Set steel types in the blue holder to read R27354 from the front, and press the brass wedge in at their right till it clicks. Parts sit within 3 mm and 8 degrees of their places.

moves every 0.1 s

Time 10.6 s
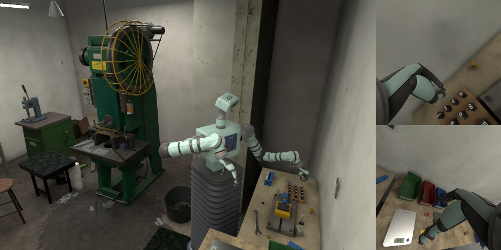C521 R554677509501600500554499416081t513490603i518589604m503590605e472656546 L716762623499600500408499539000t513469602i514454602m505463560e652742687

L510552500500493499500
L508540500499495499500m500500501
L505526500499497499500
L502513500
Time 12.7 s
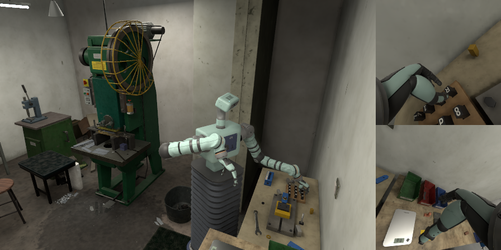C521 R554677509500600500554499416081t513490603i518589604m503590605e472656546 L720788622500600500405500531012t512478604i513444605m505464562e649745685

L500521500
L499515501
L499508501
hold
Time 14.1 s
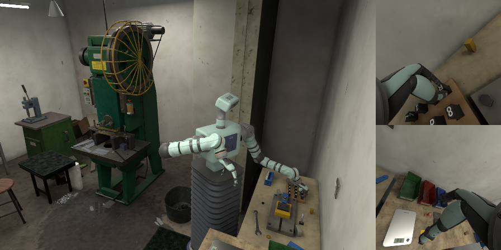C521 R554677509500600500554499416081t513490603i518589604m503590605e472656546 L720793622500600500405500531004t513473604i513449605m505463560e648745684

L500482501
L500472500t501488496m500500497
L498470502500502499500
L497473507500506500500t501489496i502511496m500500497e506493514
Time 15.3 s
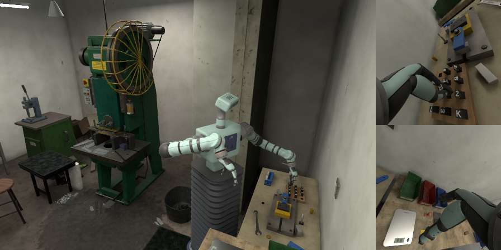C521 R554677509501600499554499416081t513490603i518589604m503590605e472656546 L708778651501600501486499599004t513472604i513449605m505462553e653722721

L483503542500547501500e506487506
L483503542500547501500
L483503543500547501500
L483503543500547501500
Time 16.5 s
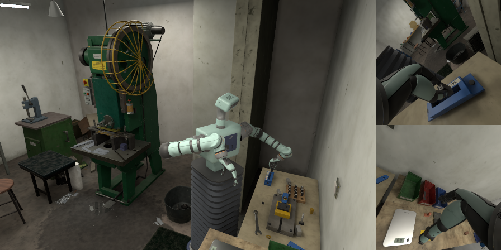C521 R554677509500600499554499416081t513490603i518589604m503590605e472656546 L687781704500600499594499466004t513472604i513449605m505462553e653709730

L495501511501512500500
hold
hold
hold
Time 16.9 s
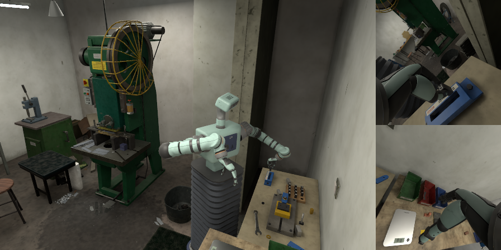C521 R554677509500600499554499416081t513490603i518589604m503590605e472656546 L686781707500600500590500456004t513472604i513449605m505462553e652709731

hold
hold
L499501500
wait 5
L500507498
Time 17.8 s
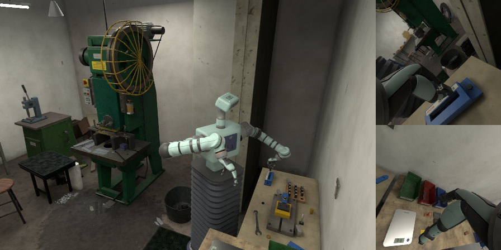C521 R554677509500600499554499416081t513490603i518589604m503590605e472656546 L686781707500600500590500456004t513472604i513449605m505462553e652709731

L500513496501500501500
L500515496
L501515498500499500500
L501515500500499500500
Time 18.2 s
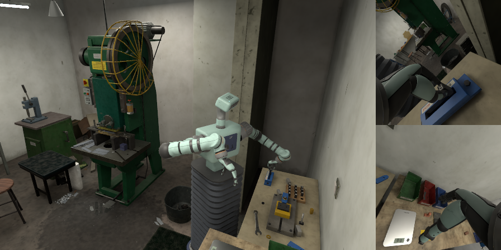C521 R554677509500600499554499416081t513490603i518589604m503590605e472656546 L686787705499600500590501457004t513472604i513449605m505462553e652714728

L500515502
L500512502
L500509501
Lt502487496i502512496
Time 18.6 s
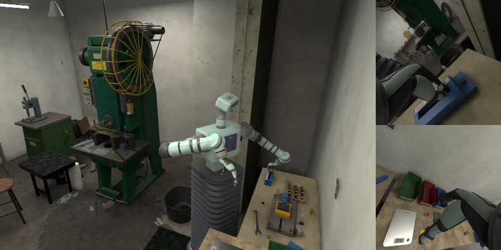C521 R554677509500600499554499416081t513490603i518589604m503590605e472656546 L687793706499600501590501457005t513472604i513449605m505462553e652718725

Li502513496
Lt501487496
hold
Lt501490497i501510497
Lt500497499i500503499
Lt500501500i500499500
Lt500501500i500499500
Lt500502500i500498500
Lt500502500i500498500
Lt500503500i500497500
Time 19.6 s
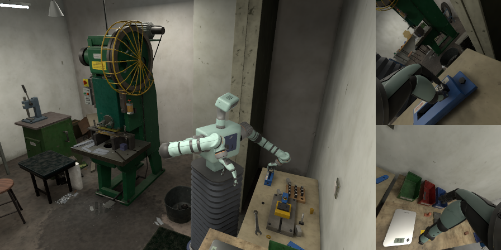C521 R554677509500600499554499416081t513490603i518589604m503590605e472656546 L687793706499600501590501457009t513475604i513446606m505462553e652718725

Lm500500501
Lm500501505
Lm500502506
Lm500501506
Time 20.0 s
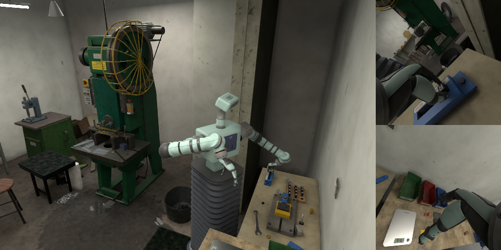C521 R554677509500600499554499416081t513490603i518589604m503590605e472656546 L687793706499600501590501457011t513477604i513444606m505464557e652718725

L500494500i499500500m500500504
L500487500m500499503
L501480497500497500500m500500502
L502476492500493500500m500500502
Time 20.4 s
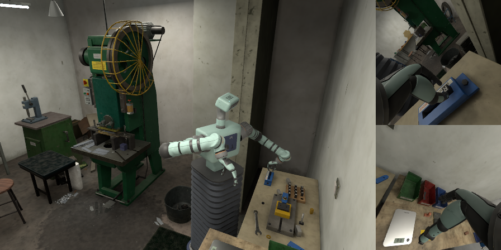C521 R554677509500600499554499416081t513490603i518589604m503590605e472656546 L687787706499600501591501459011t513477604i513444606m505464561e653714728

L507483480500484500500e513489497
L511493468499474500500
L516498457499465500500
L519499450500459500500
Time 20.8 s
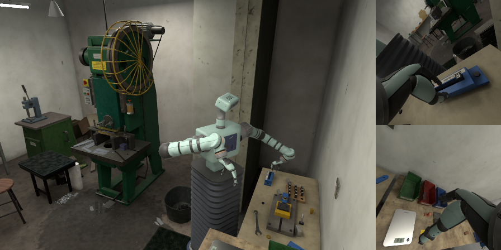C521 R553677509501600499554499416081t513490603i518589604m503590605e472656546 L692782692500600500600500495011t513477604i513444606m505464562e660712723

L519499447500456500500
L519499446499456500500
L518499447499456499500e501516486
L518499448499457499500
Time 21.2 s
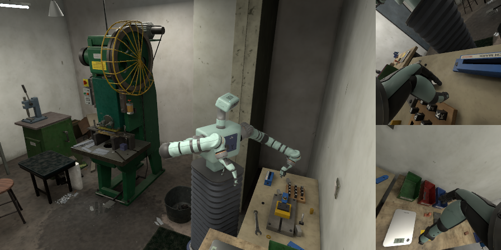C521 R554677509500600500554499416081t513490603i518589604m503590605e472656546 L700781668499600501581500558011t513477604i513444606m505464562e663717716

L516499454499461499500
L513500461499467499500
L510501473499477499500
L506501484500487499500
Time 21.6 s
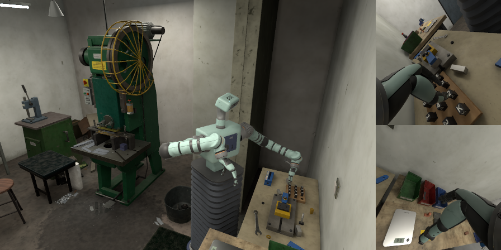C521 R554677509500600500554499416081t513490603i518589604m503590605e472656546 L706781651499600500544500590011t513477604i513444606m505464562e663721712

L502500493500494499500
hold
hold
hold
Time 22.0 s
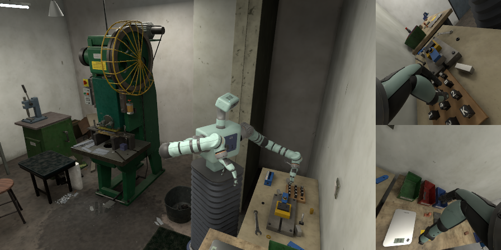C521 R554677509500600500554499416081t513490603i518589604m503590605e472656546 L707780649500600500539500592011t513477604i513444606m505464562e662722712

hold
L500501500
hold
L499501500
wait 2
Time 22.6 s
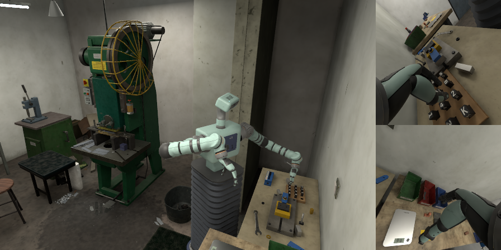C521 R554677509500600500554499416081t513490603i518589604m503590605e472656546 L707781649500600500539500592011t513477604i513444606m505464562e662722711

L499508501
L499516502
L499521502
L499524501500499499500
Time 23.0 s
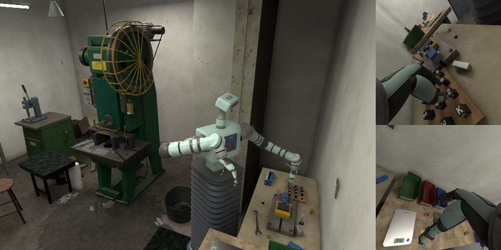C521 R554677509500600500554499416081t513490603i518589604m503590605e472656546 L707786650500600500539500592011t513477604i513444606m505464562e661725709

L499522500
L500516501
L499508501
hold
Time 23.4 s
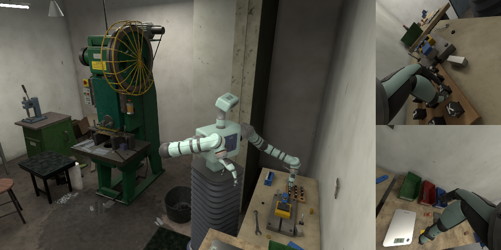C521 R554677509500600500554499416081t513490603i518589604m503590605e472656546 L707793650500600500539500592011t513477604i513444606m505464562e660728707

hold
L500501501
hold
Lt500498500i501504500
Lt500495500i501506500
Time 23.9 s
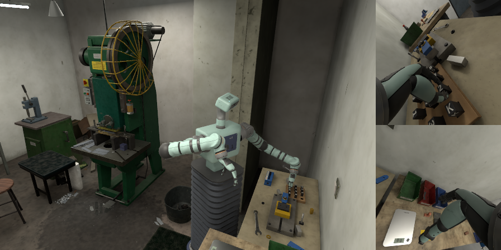C521 R554677509500600500554499416081t513490603i518589604m503590605e472656546 L707793650501600500539500592011t513477604i513444606m505464562e660728707

hold
Lt500496500
Lt500496499i500506498m500500499
Lt500492497i501511496m500500498
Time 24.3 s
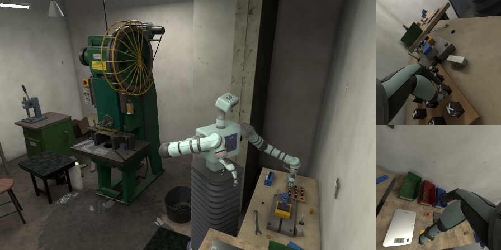C521 R554677509500600500554499416081t513490603i518589604m503590605e472656546 L707793650501600500539500592006t513474605i513448606m505464562e660728707

L499500500t501490497i502512496m500500497
L500494500i502510497m500500497
L500487501t501487496i502512496m500500497
L499478501m500500497
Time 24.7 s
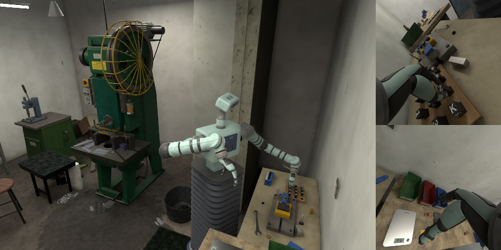C521 R554677509500600500554499416081t513490603i518589604m503590605e472656546 L707790650501600500539500592005t513474604i514450605m506464559e661726708

L498472501
L498472503500498500500t501488497m500500497
L496477508500494501500
L492487518499486501500t501489497i502511496m500500498
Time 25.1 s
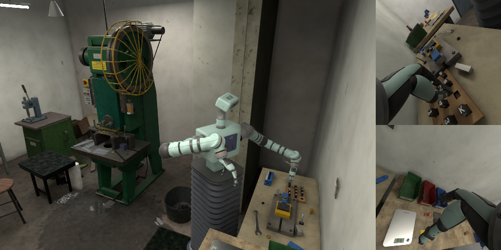C521 R554677509500600500554499416081t513490603i518589604m503590605e472656546 L706779652500600500535499594005t513474604i513450605m506463555e661720715

L488497528499477500500t501490497m500500498
L482503539500468500500t501491497i501509497e454498539
L479505547500462500500m500499498
L477505552499458500500t501492498i501508498
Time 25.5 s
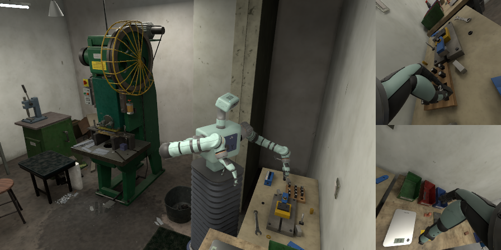C521 R554677509500600500554499416081t513490603i518589604m503590605e472656546 L699778668500600500489500599005t513474604i513450605m506463553e642718732

L476506553500457500500t501491497e432496527
L477506551500457500500t501490497i501509497e432499516
L479506549500458500500t501491498e435502506
L482505542500464500500e444506497
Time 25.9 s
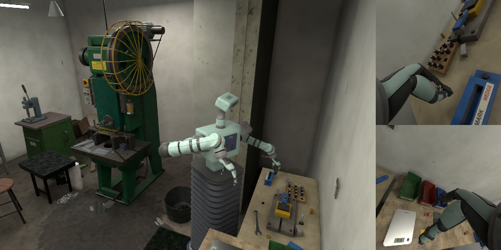C521 R553677509501600499554499416081t513490603i518589604m503590605e472656546 L690780691500600499430501571005t513474604i513450606m506462553e612718740

L485505533500471500500e455508492
L490505523501480500500t501492498i501507498e470507491
L494504513501489501500t501493498e483506493
L498503506500495501500m500500501e493503497
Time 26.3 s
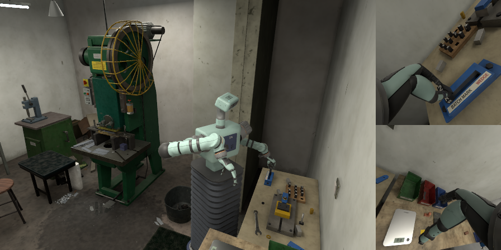C521 R553677509501600499554499416081t513490603i518589604m503590605e472656546 L684781702500600500411500545006t513474605i513450606m506462553e598721737

L500502501t501494498i501506498e498500500
hold
Lm500500501
Lt501492498i501508498
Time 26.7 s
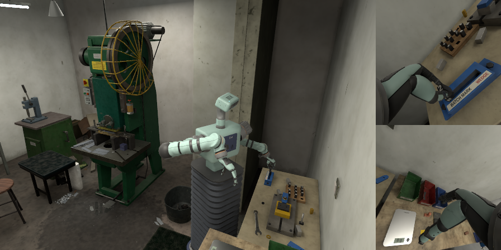C521 R553677509501600499554499416081t513490603i518589604m503590605e472656546 L684781703500600500410500544006t513474604i513450605m506462554e597721736

Lt501489497i502510497
L501501499i502511496m500500499
hold
Lt501491498i501510497
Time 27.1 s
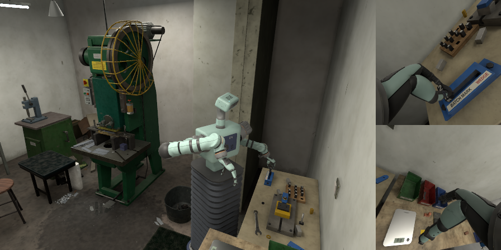C521 R553677509501600499554499416081t513490603i518589604m503590605e472656546 L685781702500600500410500544005t513474604i513450605m506462553e597721736

hold
hold
Li502509497
Lt500493498i501507498
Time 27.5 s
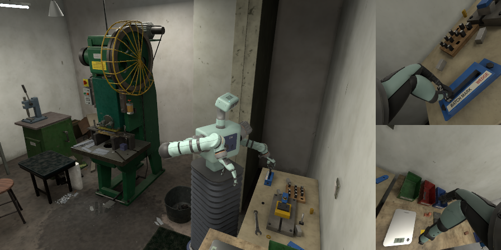C521 R553677509501600499554499416081t513490603i518589604m503590605e472656546 L685782702500600500410500544005t513474605i513450606m506463553e597721736

Lt501495498i501505498m500500501
Lt500495499m500500502
Lt500496499i500504499
Lt501492498i501507498m500500502
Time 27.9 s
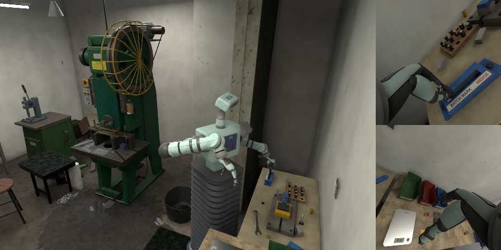C521 R553677509501600499554499416081t513490603i518589604m503590605e472656546 L685782702500600500410500544006t513474605i513449605m506463555e597721736

Lt501489497i501510497m499500500
Lt501490497m500500499
L501504499m500500498
L501509499501499499500t501492498i502509498
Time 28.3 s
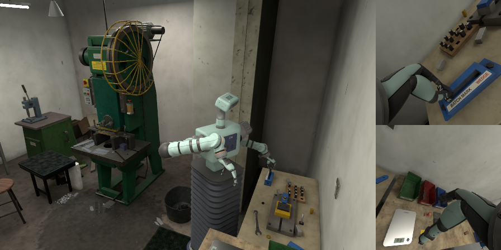C521 R553677509501600499554499416081t513490603i518589604m503590605e472656546 L685782702500600500410500544005t513473604i513450606m506463554e598721736

L501514499501498499500
L501515499i501508497
L501515499500499499500t500494498i500507497
L501516502t500495499i500505498m500500501
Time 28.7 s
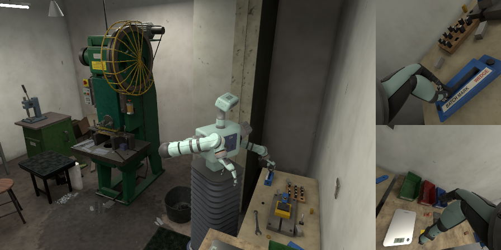C521 R553677509501600499554499416081t513490603i518589604m503590605e472656546 L685788702502600500409501542005t513474604i513450606m506463553e597725733

L501514503m500500502
L501510502t501491498i501508498
L501507501t501490497m499500500
Lm500500499
